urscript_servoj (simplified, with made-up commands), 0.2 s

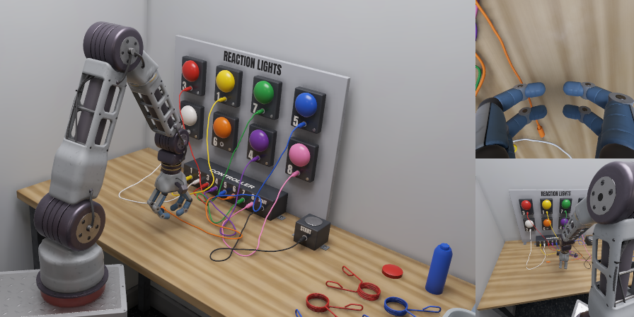R joints 46 16 132 0 32 -157, 584 -277 50, 0 -1 -100, -37 93 0, 22, tips 18 -19 131, 18 19 130, -18 19 130, -18 -19 130. Torso joints 301. Base. Camera -925 -73 893, 89 -24 -39, -23 -97 8
servoj([0.7944, 0.2744, 2.3083, -0.0072, 0.5554, -2.7421])
rq_move(210)
set_thumb([0.018, -0.019, 0.131])
set_index([0.018, 0.019, 0.130])
set_middle([-0.018, 0.019, 0.130])
set_ring([-0.018, -0.019, 0.130])
set_torso([0.301])
set_base([0.000, 0.000, 0.0000])

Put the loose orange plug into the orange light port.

servoj([0.7340, 0.3655, 2.2185, -0.0069, 0.5537, -2.8215])
set_index([0.018, 0.020, 0.130])
set_ring([-0.018, -0.020, 0.130])
set_base([0.000, 0.000, 0.0001])
